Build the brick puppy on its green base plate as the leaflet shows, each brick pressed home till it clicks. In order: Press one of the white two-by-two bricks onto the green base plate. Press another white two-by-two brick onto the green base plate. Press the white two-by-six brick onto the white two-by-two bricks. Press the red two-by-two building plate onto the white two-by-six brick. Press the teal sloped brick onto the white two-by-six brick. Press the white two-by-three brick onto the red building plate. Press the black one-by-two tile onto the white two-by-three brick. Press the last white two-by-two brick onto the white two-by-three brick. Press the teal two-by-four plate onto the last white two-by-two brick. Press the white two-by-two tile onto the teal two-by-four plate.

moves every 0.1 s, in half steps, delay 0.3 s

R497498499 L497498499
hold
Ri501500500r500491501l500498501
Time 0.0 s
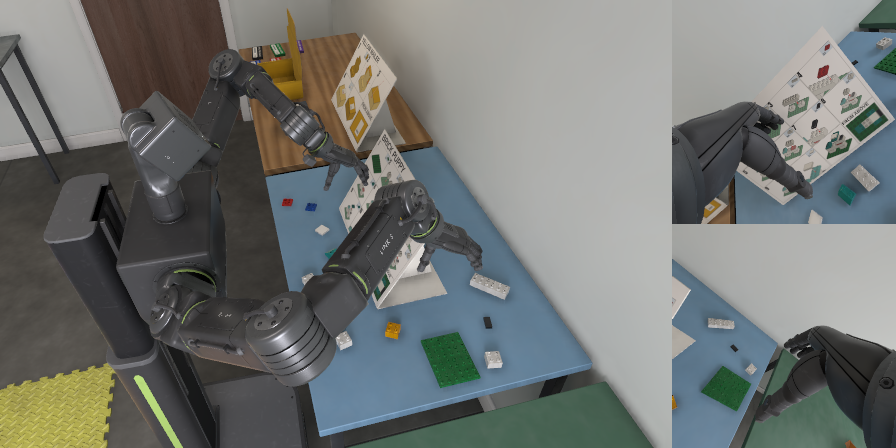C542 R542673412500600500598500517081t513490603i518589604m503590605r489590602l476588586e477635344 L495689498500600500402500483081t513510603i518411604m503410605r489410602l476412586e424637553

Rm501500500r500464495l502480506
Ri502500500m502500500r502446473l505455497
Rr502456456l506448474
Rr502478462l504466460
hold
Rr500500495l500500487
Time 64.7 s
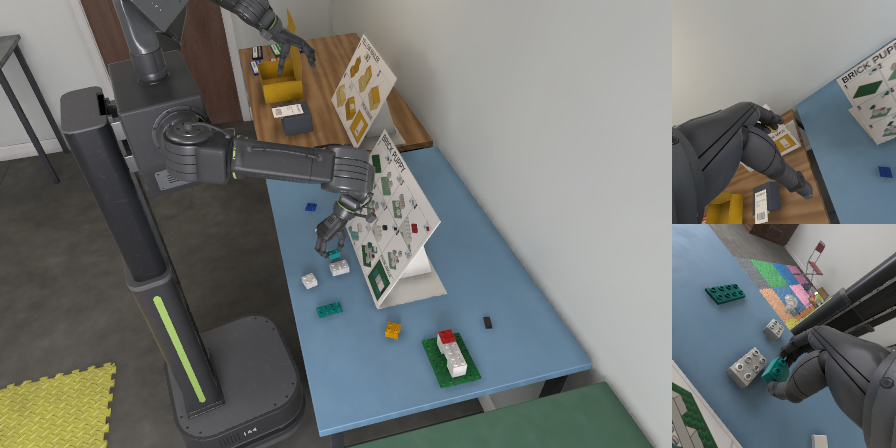C542 R483743492501600500409501458026t512519604i520559605m506557605r492534553l482533548e495649455 L463648582500600500408500460081t513510603i518411604m503410605r489410602l476412586e381596618

R527486396501604502500
R533488396500604500500r500500498l500500498
R540488395498604501500e431480377
R547488397498604501500
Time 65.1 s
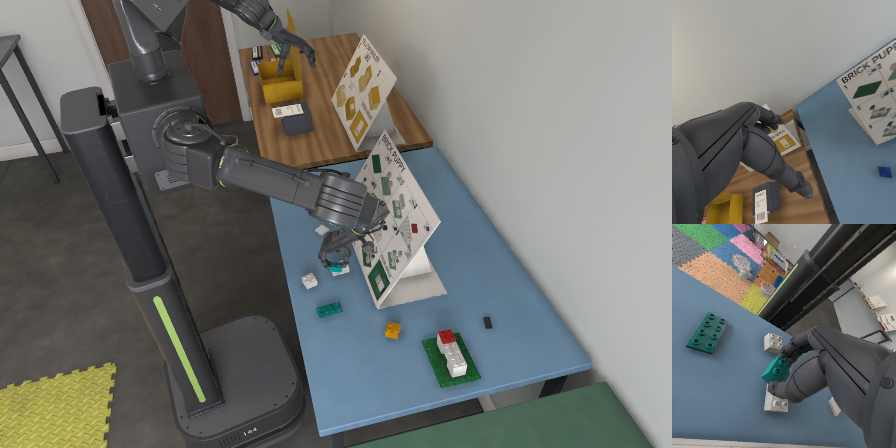C542 R486740476500600501401500514026t512519604i520559605m506557605r492533551l482533546e491646429 L463648581500600500408500460081t513510603i518411604m503410605r489410602l476412586e381596618

R553488397500604500500r500501499l500501499
R561486395500604500500
R568486395500602500500
R575486396500602500500
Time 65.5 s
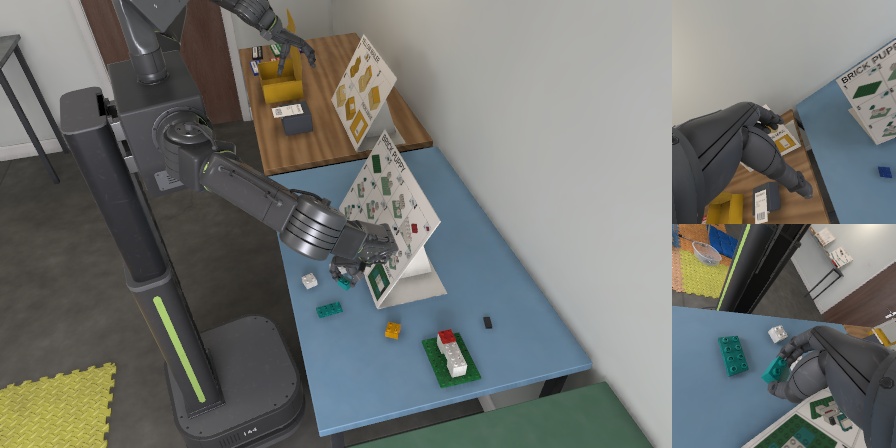C542 R493738460500600500424500565026t512519604i520558605m506557605r492533549l482533544e481644408 L463648581500600500408500460081t513510603i518411604m503410605r489410602l476412586e381596618

R581488396500602500500t504528490r500501499l500501499
R588488397499604498500
R596486401499604498500
R603486402499604498500
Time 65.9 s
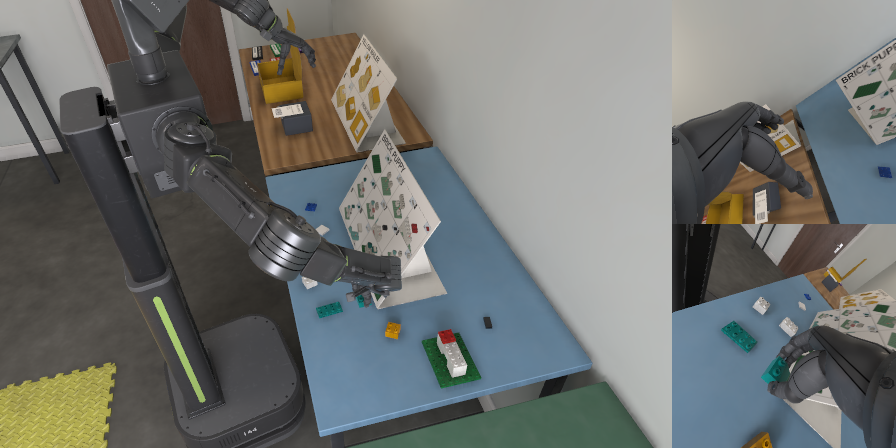C542 R504736444499600500471500596026t512519604i520558605m506557605r492534548l482534544e470642396 L463648581500600500408500460081t513510603i518411604m503410605r489410602l476412586e381596618

R609486406499604498500r499501499
R616488408499604498500
R619488411499602498500e511516511
R623492416499600498500e522524521
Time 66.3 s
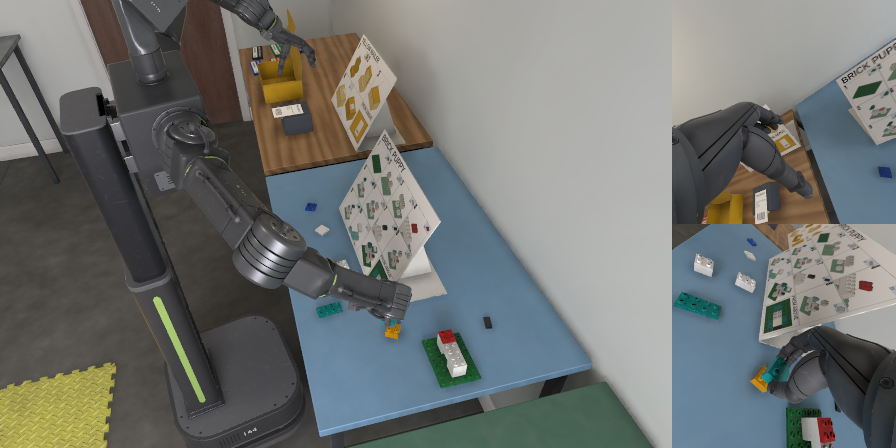C542 R520735428499600500528500596026t513519604i520558605m506556605r492535547l482535543e464641391 L463648581500600500409500460081t513510603i518411604m503410605r489410602l476412586e381596618

R621496421499598498500e529532529
R609504432499586498500
R591512448498572496500
R563522468498548496500
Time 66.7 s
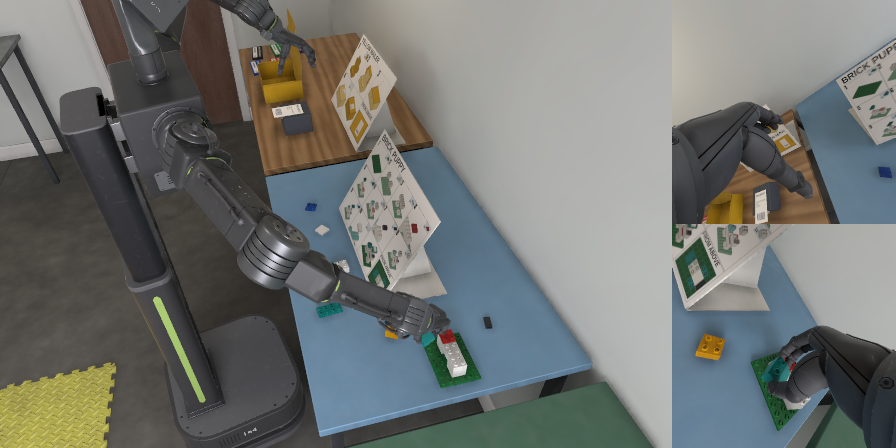C542 R539733413499600501575501567026t513519604i520558605m506556605r491536547l482535543e465642392 L463648581500600500409500460081t513510603i518411604m503410605r489410602l476412586e381596618

R536528483497528497500
R515524494497512499500
hold
hold
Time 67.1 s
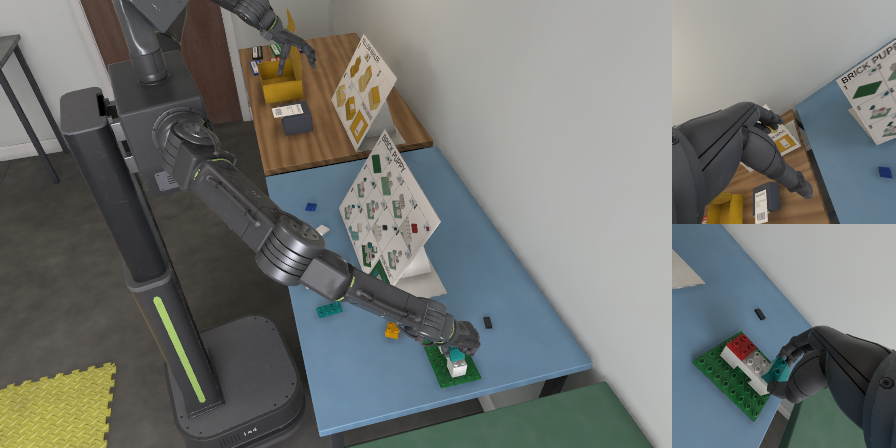C542 R553735404499600501594500535026t513519604i520558605m506556605r491536547l482535543e471648398 L464648581500600500409500460081t513510603i518411604m503410605r489410602l476412586e381596618

hold
hold
hold
hold
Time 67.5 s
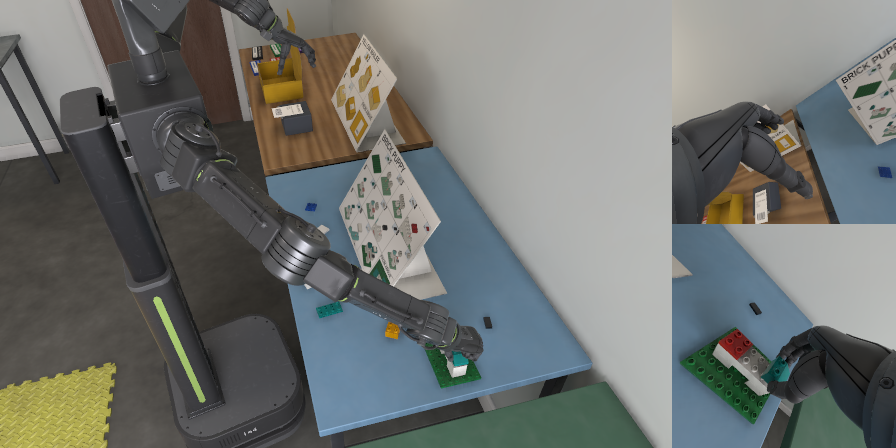C542 R554738404500600500595500531026t513519604i520558605m506556605r491536547l482535543e473651401 L463648581500600500409500460081t513510603i518411604m503410605r489410602l476412586e381596618

R497498503
R496496506
hold
hold
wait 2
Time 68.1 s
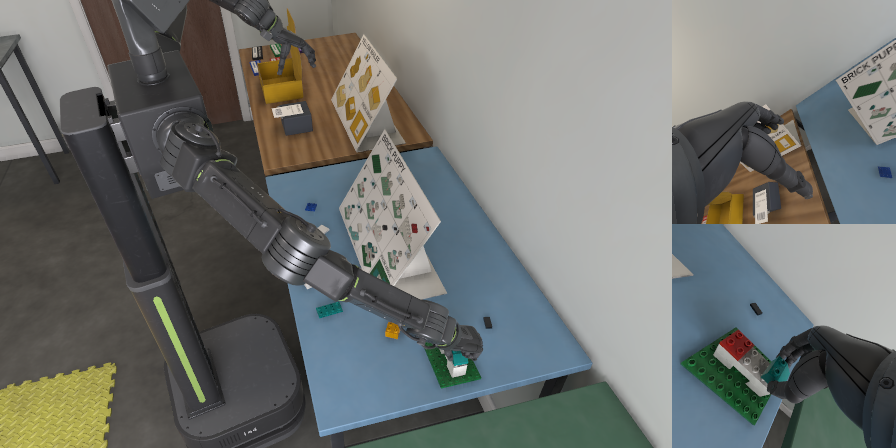C542 R554738404500600500595500532026t513519604i520558605m506556605r491536547l482535543e473650401 L463648581500600500409500460081t513510603i518411604m503410605r489410602l476412586e381596618

R496500502504496498500
R496504502508492499500
R496506502e493530505
R498508501
R497506499
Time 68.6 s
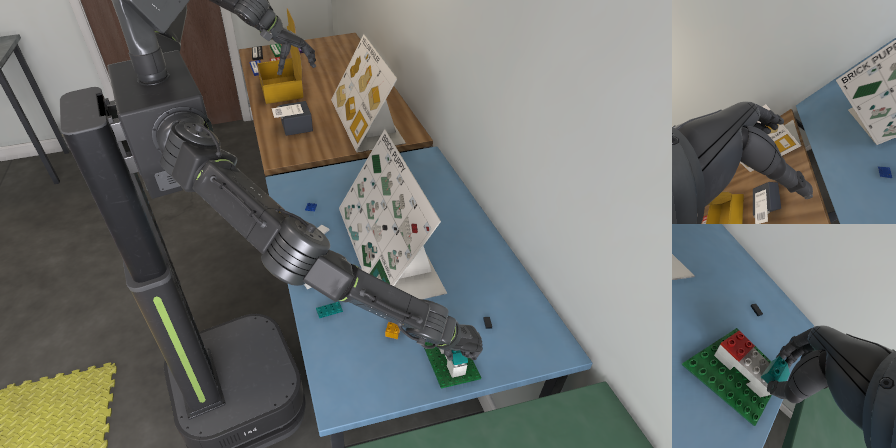C542 R554738405500600501595500533026t513519604i520558605m506556605r491536547l482535543e473650401 L463648581500600500409500460081t513510603i518411604m503410605r489410602l476412586e381596618

R497506499
R498508501
R496510502
R496514502
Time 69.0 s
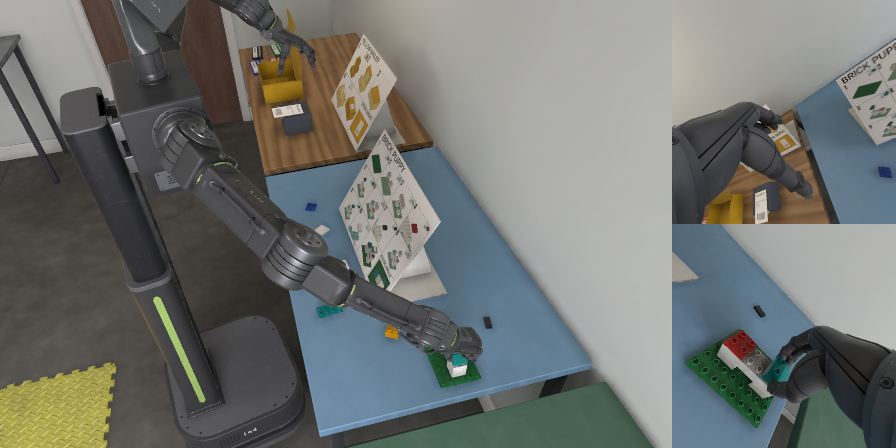C542 R554739405500600504594499535026t513519604i520558605m506556605r491536547l482535543e472654401 L463648581500600500409500460081t513510603i518411604m503410605r489410602l476412586e381596618

R496518502e497524510
R498518501
hold
Rm499487495
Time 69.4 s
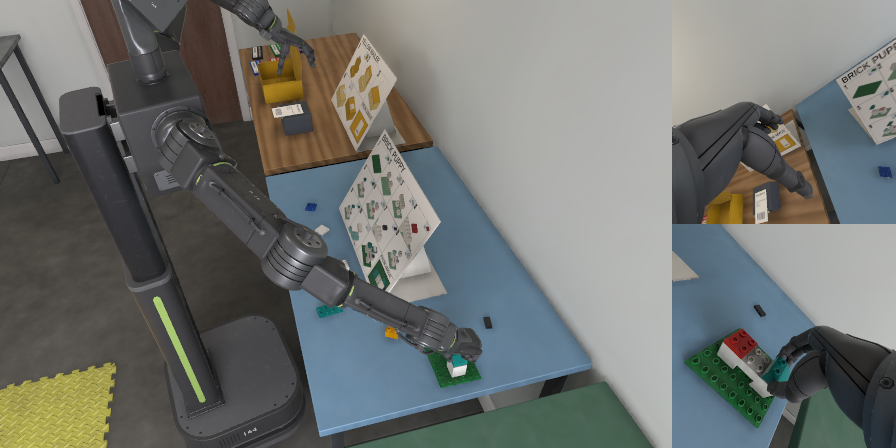C542 R554740405501600504594498535026t513519604i520558605m506556604r491536547l482535543e472655402 L463648581500600500409500460081t513510603i518411604m503410605r489410602l476412586e381596618

hold
hold
hold
R496506502t502515496i499493498m500493498
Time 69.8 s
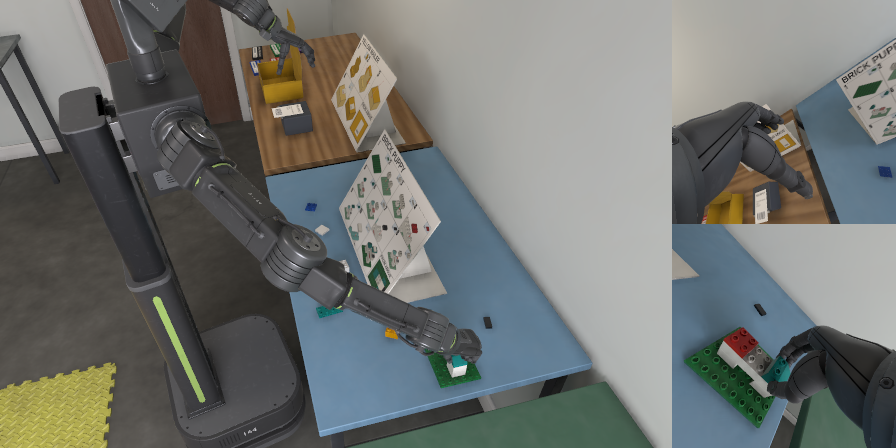C542 R554741405501600504594498535026t513519604i520558605m505556604r491536547l482535543e472657403 L463648582500600500409500460081t513510603i518411604m503410605r489410602l476412586e381596618

R496502502t501500500i500499500m500499500
R498500501t500499500i500501500m500501500
R498498501t500499500i500502500m500502500
R496494500t500499500i500502500m500502500
R496490500t500498500i500503500m500503500
R494472502499496498500t500492500i500508500m500508500r500499503l500499502
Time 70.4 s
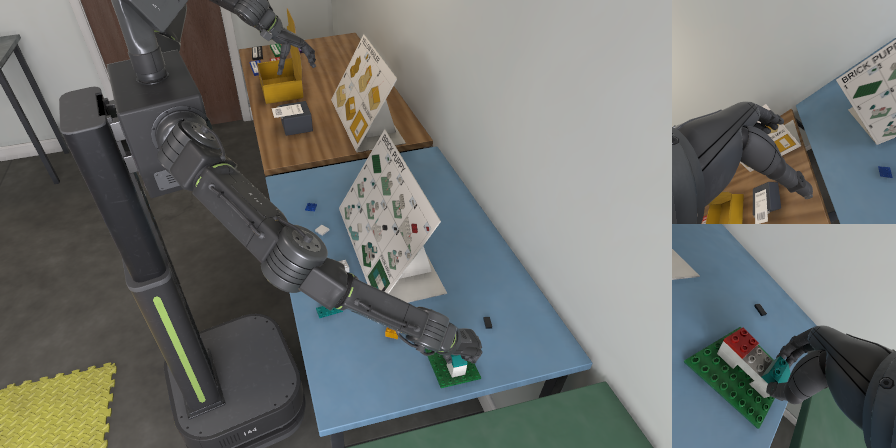C542 R554741405500600504594498535029t513516604i520559605m505557605r491536547l482535543e472657402 L463648581500600500409500460081t513510603i518411604m503410605r489410602l476412586e381596618

R490454506500488500500t500493500i500508500m500509500l501498503
R465448521500464500500t500496500i500505500r500499506l500499504
R436456539500440500500i500502500r500499504l500499502
R403470563500416500500r500500503l500500501
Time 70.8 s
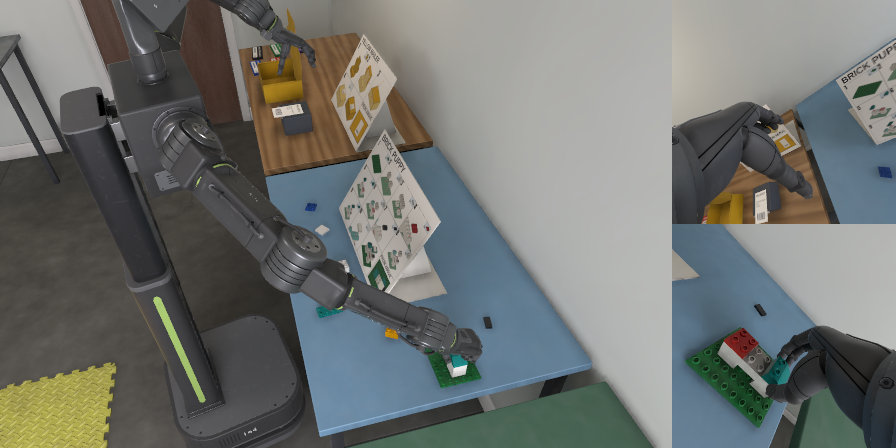C542 R554740405500600504594498535036t513514604i520563605m505561605r491536547l481535543e471656401 L463648581500600500409500460081t513510603i518411604m503410605r489410602l476412586e381596618

R380482583500402500500r500500502l500500501
R366492600500400500500
R358498614500402500500r500500502l501500501
R358502624502412499500l501500501
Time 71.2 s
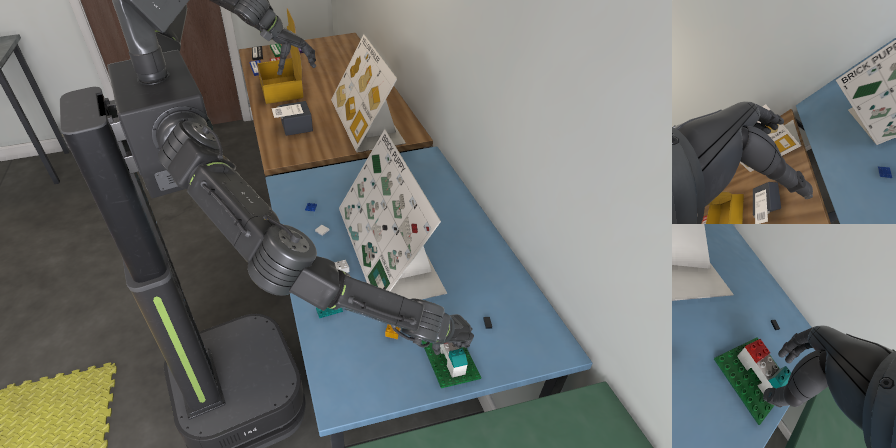C542 R546733410500600503581499558046t513509604i520568605m505568605r491534553l481533547e466650395 L463648581500600500408500460081t513510603i518411604m503410605r489410602l476412586e381596618

R363506631503422501500l501500501
R367506636503434501500r500499501l500500501
R372506642501442502500l500500501
R375506645501452502500l500500501e513510510
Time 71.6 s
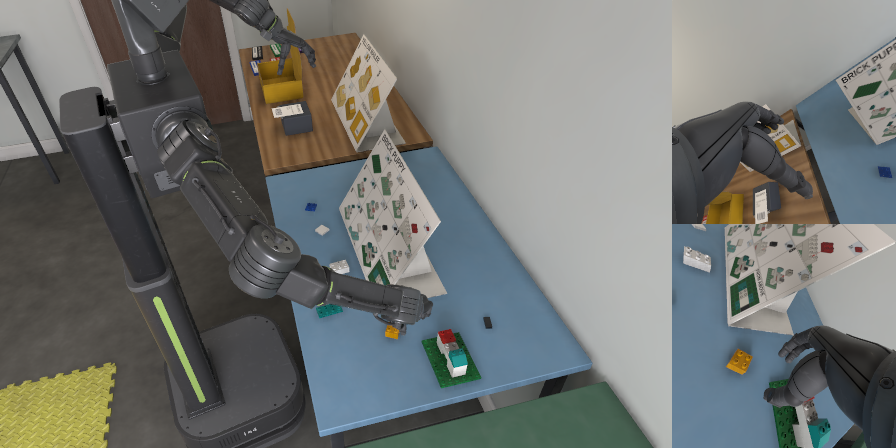C542 R525733426499600501541499591046t513510604i520568605m505568605r491534555l482533548e461645390 L463648581500600500409500460081t513510603i518411604m503410605r489410602l476412586e381596618

R378506646500460500500e523518519
R379504648502466499500
R379504648502470499500
R379502648502474499500
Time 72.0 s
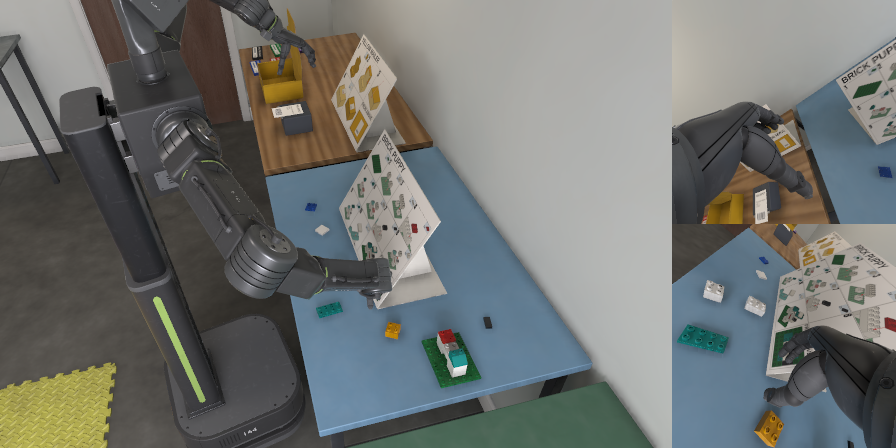C542 R505734448499600500509500600046t513510604i520568605m505568605r491533556l482533549e461644389 L463648581500600500409500460081t513510603i518411604m503410605r489410602l476412586e381596618

R377502645502476499500
R374500642502476499500
R371500639502476499500
R367500634502476499500
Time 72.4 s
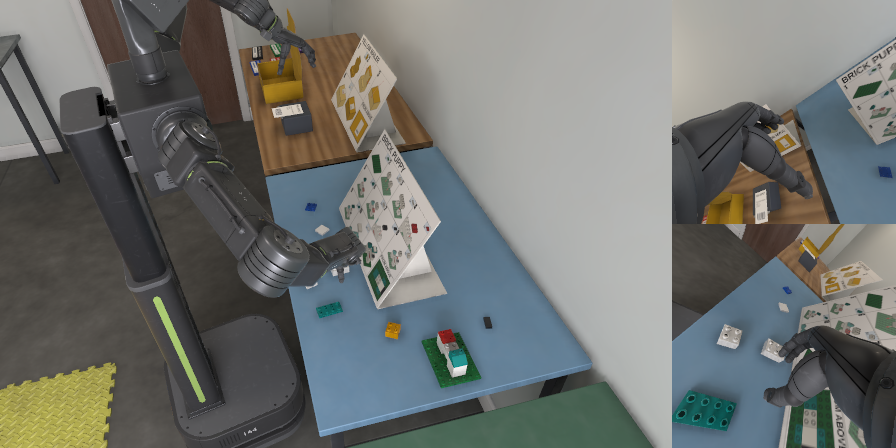C542 R487736471499600500492500600046t513510604i520568605m505568605r491533556l482533549e465649394 L463648581500600500409500460081t513510603i518411604m503410605r489410602l476412586e381596618

R365500630502476499500
R361500625502476499500
R361498621502474499500
R369496609502474499500
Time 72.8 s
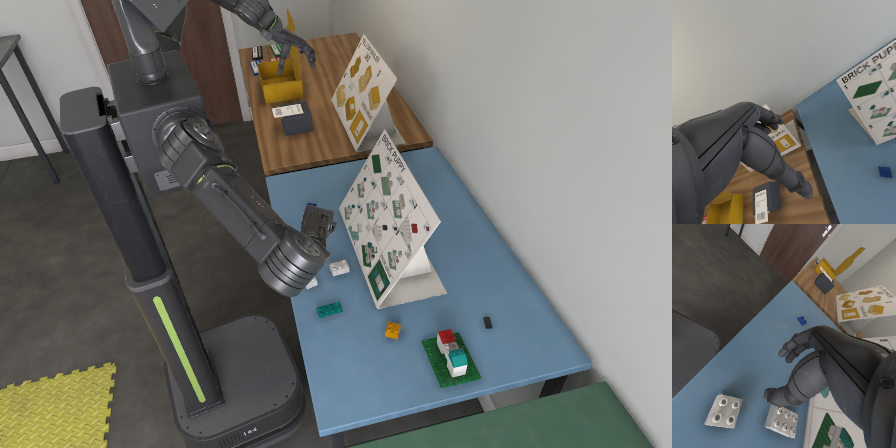C542 R467736493499600499478500598046t513510604i520568605m505568605r491533556l482533549e471661404 L463648581500600500409500460081t513510603i518411604m503410605r489410602l476412586e381596618

R381496596501476497500
R404496573501478497500
R429498553502480499500
R456498531
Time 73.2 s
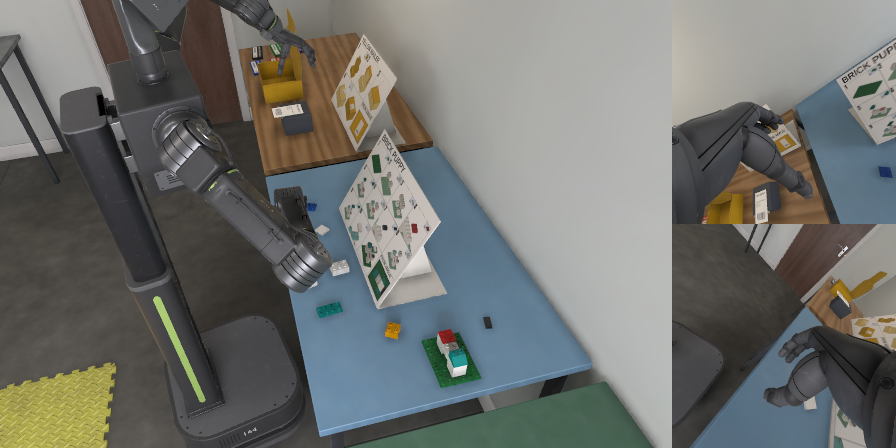C542 R445737512499600499465500594046t513510604i520568605m505568605r491533556l482533549e472678421 L463648581500600500409500460081t513510603i518411604m503410605r489410602l476412586e381596618

hold
hold
hold
hold
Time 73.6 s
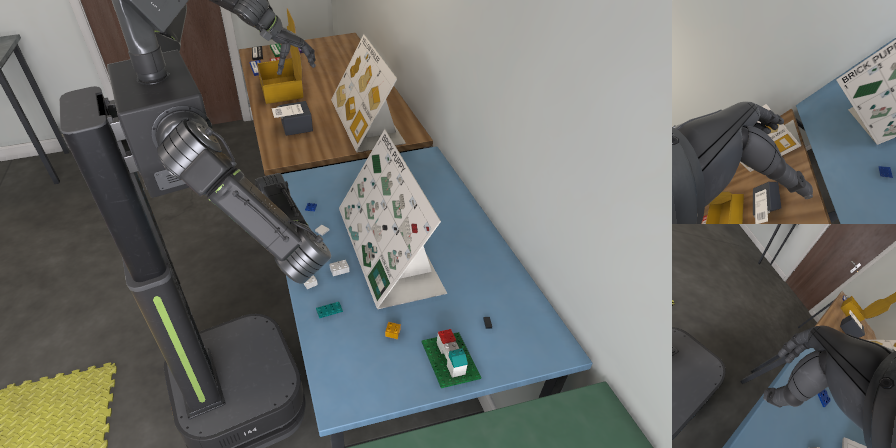C542 R433736522500600500455500589046t513510604i520568605m505568605r491533556l482533549e471686433 L463648582500600500409500460081t513510603i518411604m503410605r489410602l476412586e381596618

hold
hold
R498500496
R500500496
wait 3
R499500498
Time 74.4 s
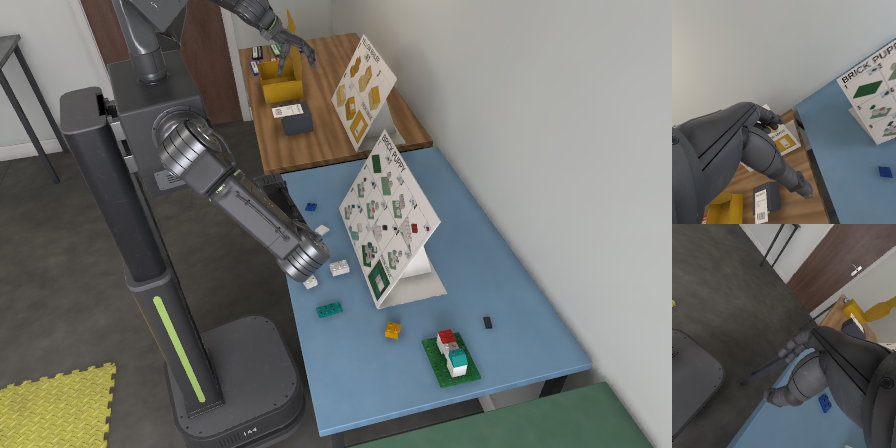C542 R432736523500600500454500589046t513510604i520568605m505568605r491533556l482533549e471686434 L463648582500600500409500460081t513510603i518411604m503410605r489410602l476412586e381596618

B505495497
B514486492
B523477486
B531469481
B537462477
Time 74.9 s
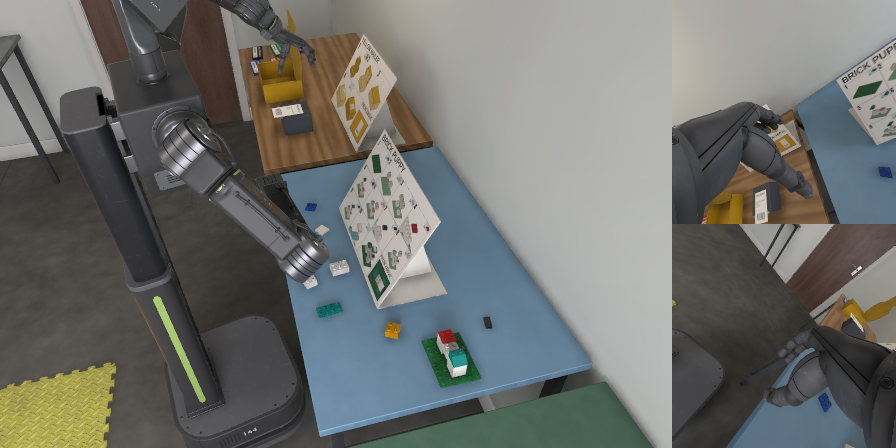C542 R432736522500600500454500589046t513510604i520568605m505568605r491533556l482533549e472686433 L464648581500600500408500460081t513510603i518411604m503410605r489410602l476412586e382596617

B541457475
B543455473
B543456473
B540458475
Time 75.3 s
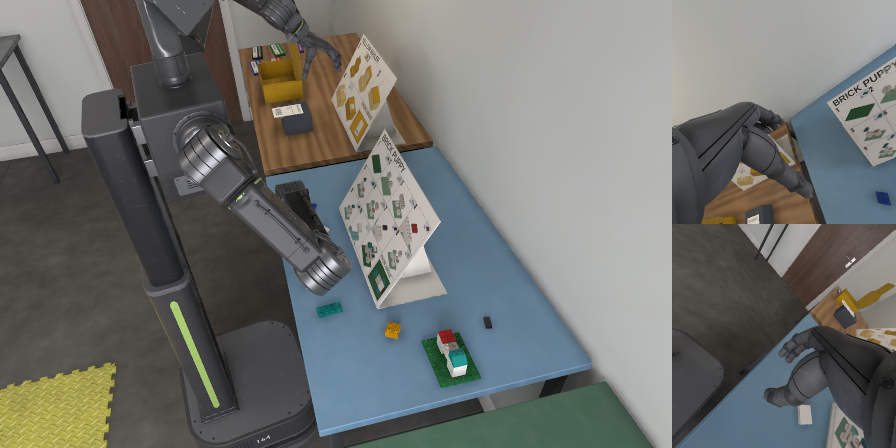C542 R451737513500600500459500591046t513510604i520568605m505568605r491533556l482533549e485686421 L485648570500600500406500465081t513510603i518411604m503410605r489410602l476412586e406596610

B536463478
B529470482
B521478486
B512488492
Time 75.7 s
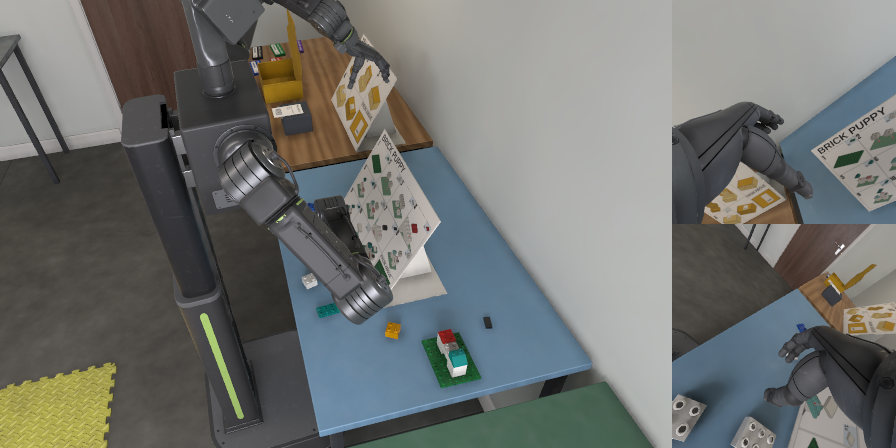C542 R477737497500600500466500594046t513510604i520568605m505568605r491533556l482533549e503686404 L516648551500600500404500472081t513510603i518411604m503410605r489410602l476412586e439596598

hold
hold
hold
hold
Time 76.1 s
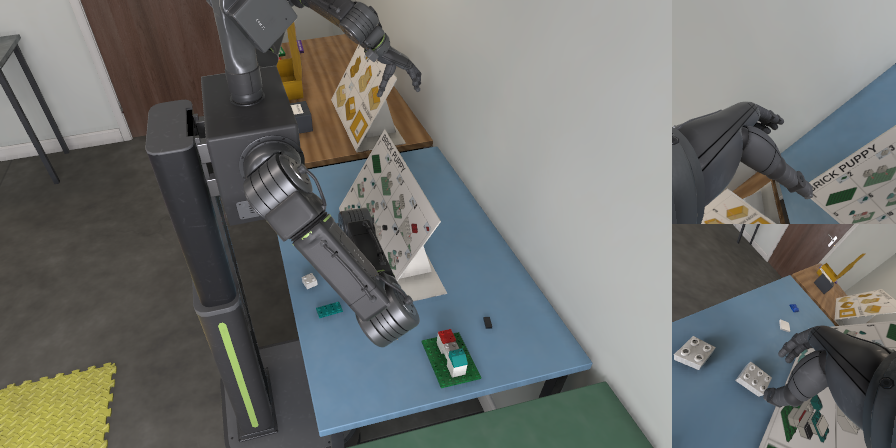C542 R490737487500600501470499596046t513510604i520568605m505568605r491533556l482533549e511686393 L531648539499600500403500477081t513510603i518411604m503410605r489410602l476412586e456596590

hold
hold
hold
hold
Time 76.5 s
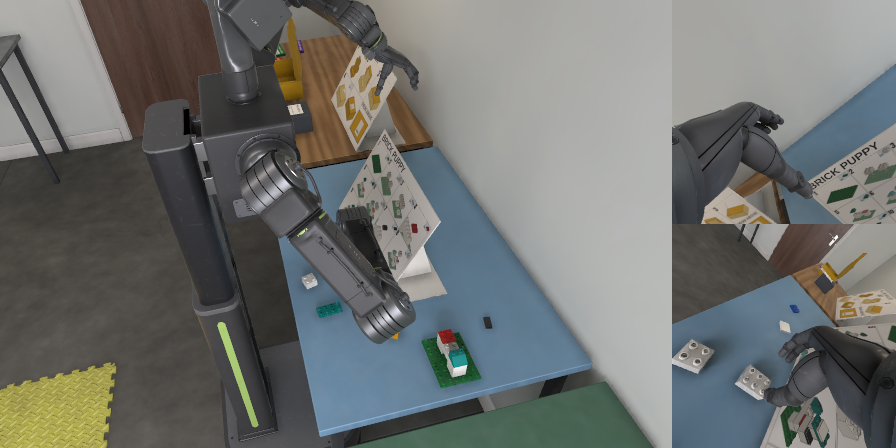C542 R488736488500600500470500595046t513510604i520568605m505568605r491533556l482533549e512686393 L529648541500600500403500477081t513510603i518411604m503410605r489410602l476412586e456596590

R498516501
R500534500
R500544500500498500500
R500540500
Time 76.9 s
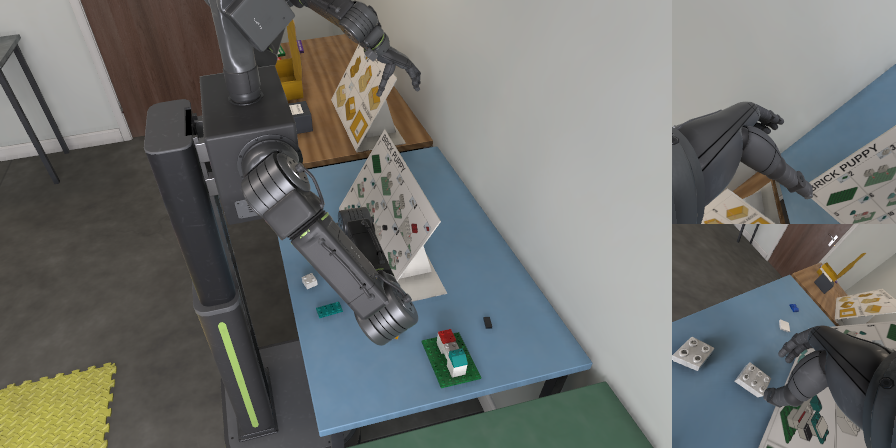C542 R489737488500600500470500596046t513510604i520568605m505568605r491533556l482533549e512686393 L530648540500600500403500477081t513510603i518411604m503410605r489410602l476412586e456596590

R498526501
hold
hold
R499502498
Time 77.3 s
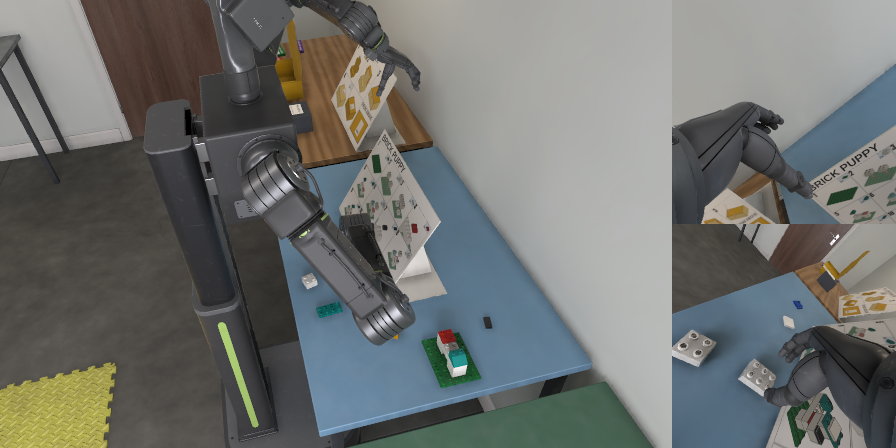C542 R489742488500600500470500595046t513510604i520568605m505568605r491533556l482533549e511688394 L531648540500600500403500477081t513510603i518411604m503410605r489410602l476412586e456596590

hold
R499500498
R499502498
R498514496
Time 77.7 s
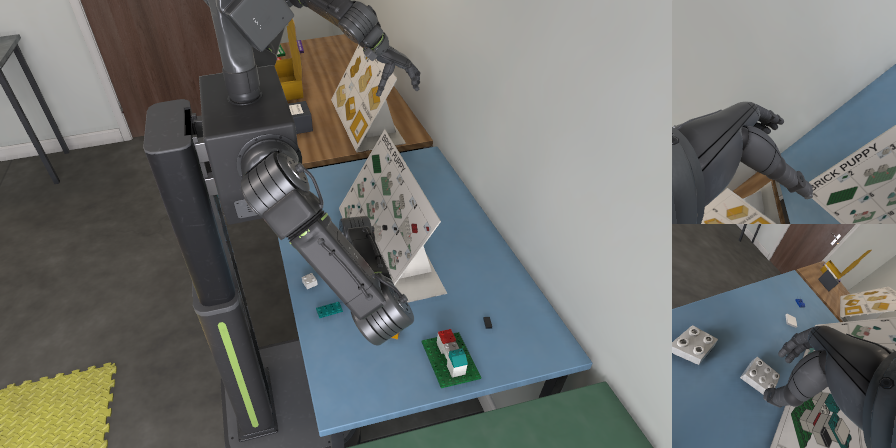C542 R489744488500600500470500595046t513510604i520568605m505568605r491533556l482533549e510688394 L530648540500600500403500477081t513510603i518411604m503410605r489410602l476412586e456596590

R498528494t500502500i500498500m500498500l500499501
R498534494500502500500t500506500i500497500r500500499
R498534496t500503500i500498500r500501500
R499526498t500505500i500495500m500496500
R499518498t500504500i500495500m500496500
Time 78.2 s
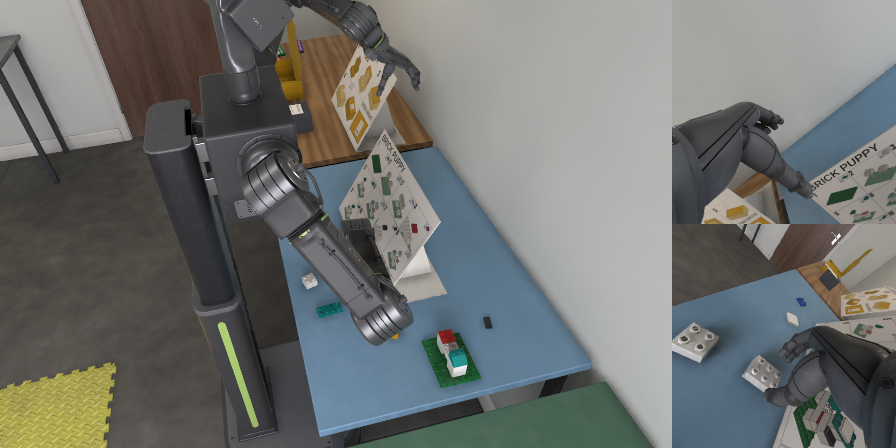C542 R489746488500600500470500595046t513510604i520568605m505568605r491533556l482533549e510688394 L530648540500600500403500477081t513510603i518411604m503410605r489410602l476412586e456596590

Rt500504500m500496500
Rt500504500i500495500m500496500
R499502498t500504500i500496500m500496500
Ri500496500m500496500
